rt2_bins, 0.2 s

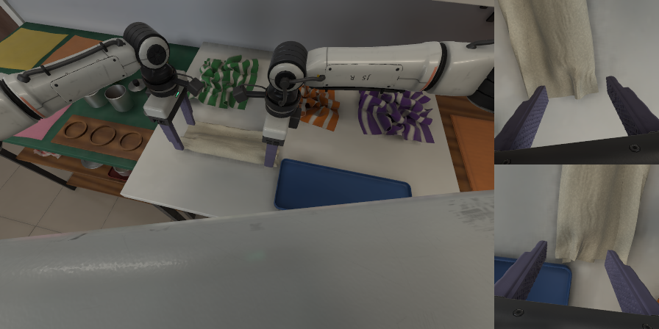R 435 -108 834, 0 0 -100, 94 -34 0, 80. L 514 135 835, -1 0 -100, -94 33 1, 80. Base. Head -6 62. Camera 134 -7 1327, 47 -5 -88, -10 -99 0

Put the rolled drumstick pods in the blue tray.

0 127 128 122 128 128 128 96 126 128 123 128 128 128 95 128 128 128 128 128
